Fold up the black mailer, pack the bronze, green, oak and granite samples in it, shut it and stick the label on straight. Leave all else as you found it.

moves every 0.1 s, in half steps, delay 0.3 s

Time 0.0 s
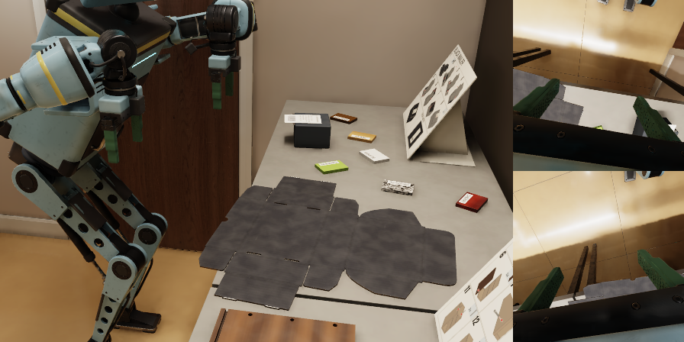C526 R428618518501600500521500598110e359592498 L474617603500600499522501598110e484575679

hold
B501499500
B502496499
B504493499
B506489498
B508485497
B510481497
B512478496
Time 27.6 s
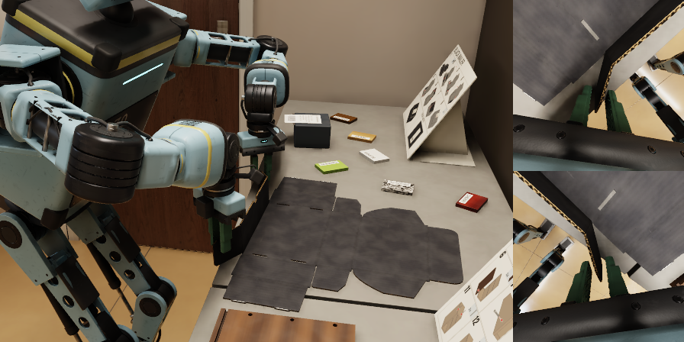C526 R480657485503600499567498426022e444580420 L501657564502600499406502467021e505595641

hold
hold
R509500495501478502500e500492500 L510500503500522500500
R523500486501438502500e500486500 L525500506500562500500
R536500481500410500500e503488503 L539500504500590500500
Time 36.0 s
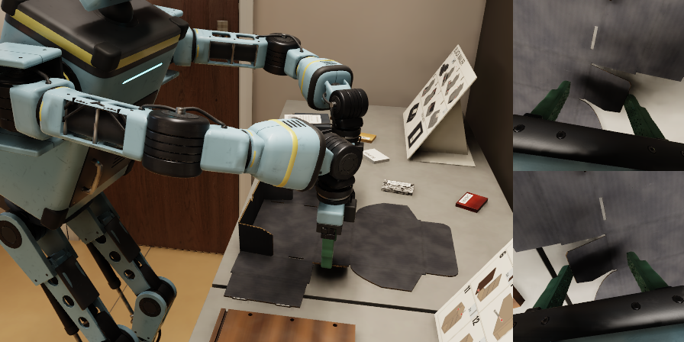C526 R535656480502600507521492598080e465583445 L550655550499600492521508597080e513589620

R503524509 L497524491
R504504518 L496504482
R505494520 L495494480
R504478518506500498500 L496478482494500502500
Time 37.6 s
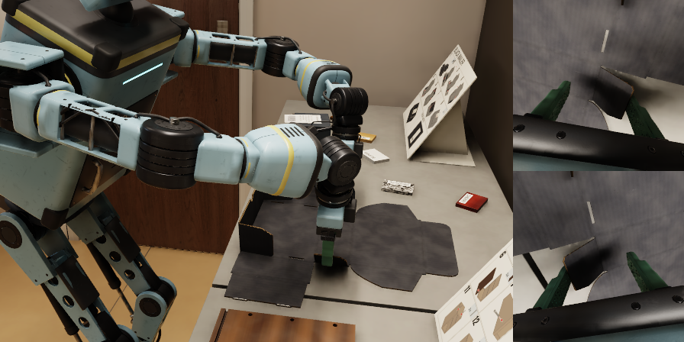C526 R535655483504598520520479596080e463586442 L549654547496598479520521596080e512591624

R509498539 L492500458e505502477
R510510541502500499500 L493508460
R511516545506500498500 L490516457496500501500
R510520543508500497500 L490522457492500503500
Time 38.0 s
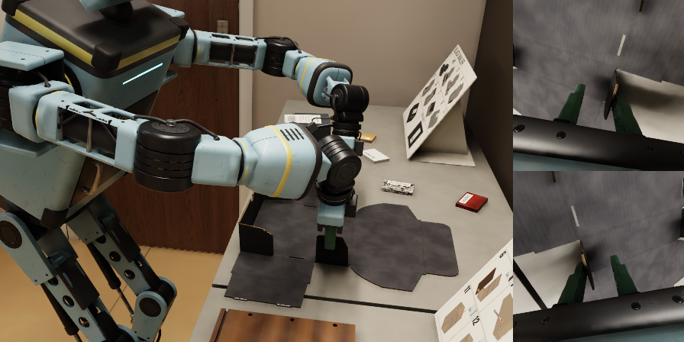C526 R537652488507594533520466592030e463586441 L548651541493594467520533592033e512591624

R508526537508500497500 L492528463490500501500
R506532530508500499500 L494532470490500501500
R505534520506500500500 L495534480
R503532514 L497530486
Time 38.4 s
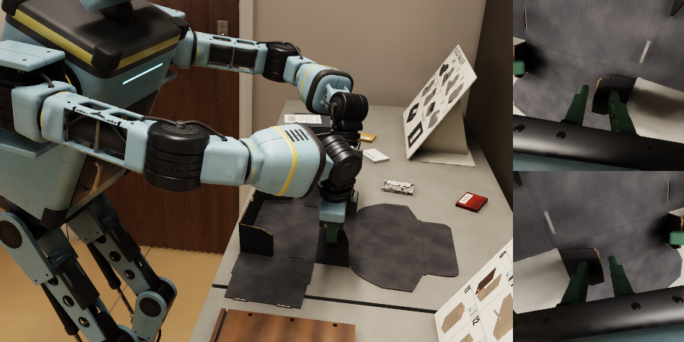C526 R539655498508593536519463591029e466589446 L546654531492593464519537591030e513594618

R500518506 L498518494
hold
R500506500
R500506500500500500500
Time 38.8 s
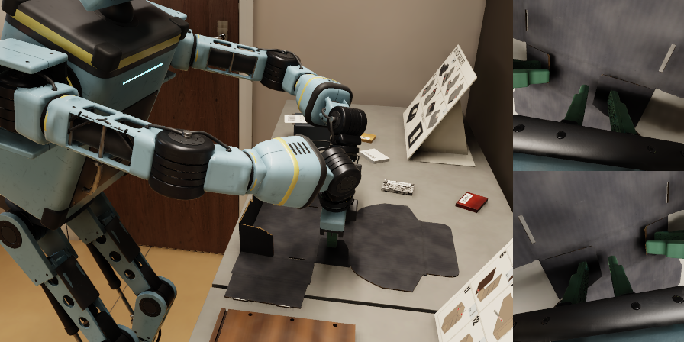C526 R540662503508591540519459589029e467594450 L545661527491591460519541589030e513599615

hold
R499502498 L498502501
R497484492496500501500 L501484508504500501500
R496462482492500503500 L504464518508500499500
R493450467492500501500 L508452531508500497500
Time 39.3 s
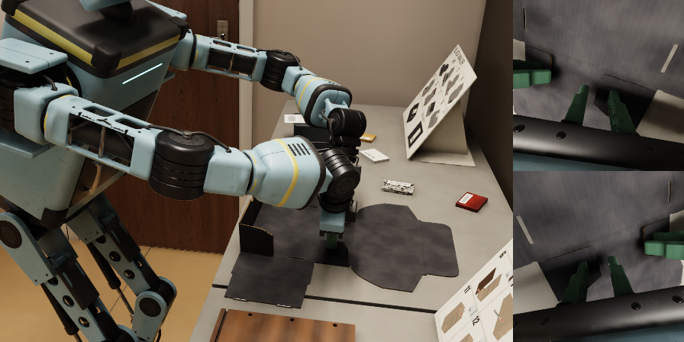C526 R540662503509591540519459589029e467594450 L545661526492591460519541589030e513599615

R490454457490500501500 L508452544510500499500
R488444445480500505500 L512442553520500497500
R488434445473500507500 L514434554528500495500
R492454463480500505500 L508456537520500495500
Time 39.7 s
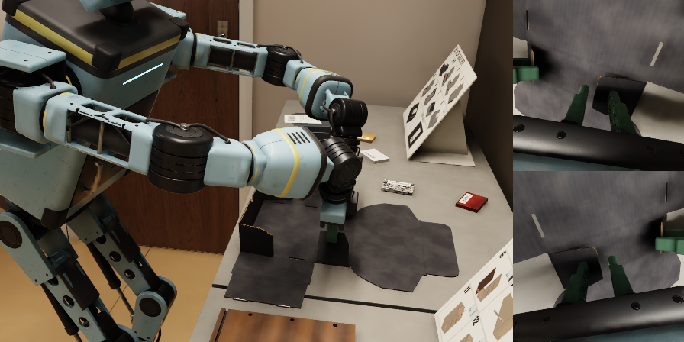C526 R539655499508593536519463591029e466590447 L546654530493593464519536591030e513595617

R495484487492500503500 L503484514
R501502497
hold
hold
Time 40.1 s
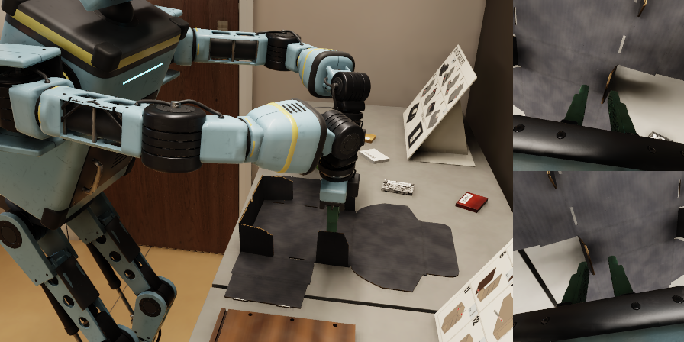C526 R537644489505598521520478595029e465580444 L548643540496598478520522595030e514586620

hold
R460502469494500502507 L478502546506500498507
R419504437491500503514 L454504589510500499514e480486583
R402502423490500501500 L442502609510500499500
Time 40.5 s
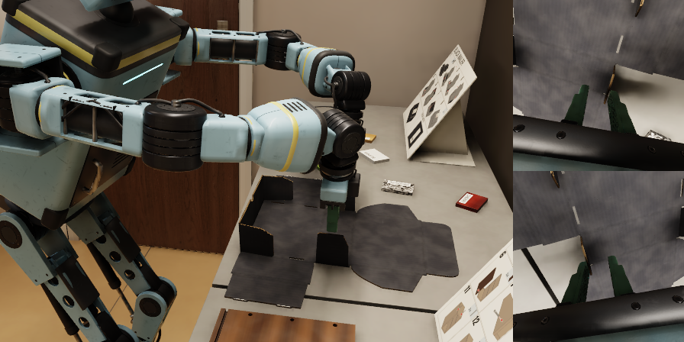C526 R537644488505598521521479596029e465580444 L548643541495598479520521596030e514586620

R403506425491500503512e431478420 L442502604510500499512
R410518427491500503500 L449518604510500499500
R419534430491500503524 L456534600510500499524
R447564442 L473564575
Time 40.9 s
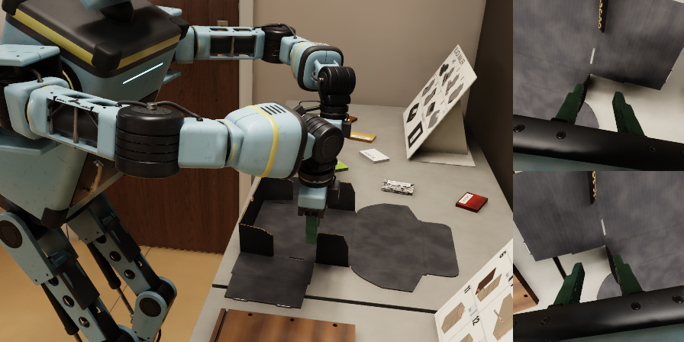C526 R523644477504599515521484597043e456577431 L540643556497599485521516597044e510584634

R473590457 L491590547e481524525
R492576477 L501576523
R498548494 L503546508
R500532500 L501532502
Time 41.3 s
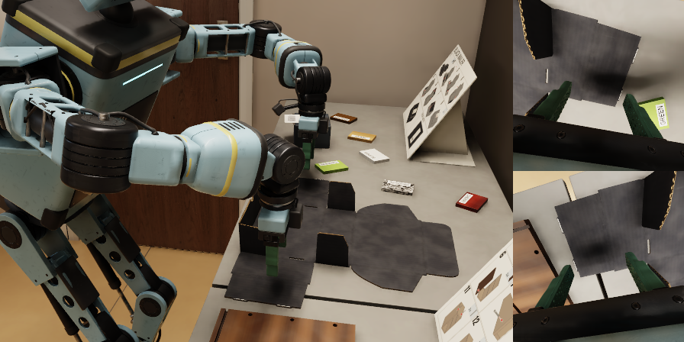C526 R507652463503600509521490597079e443577418 L531651576499600491521509597080e501586651

R498530501498500501500 L498530501
R500518500 L500518500
hold
hold
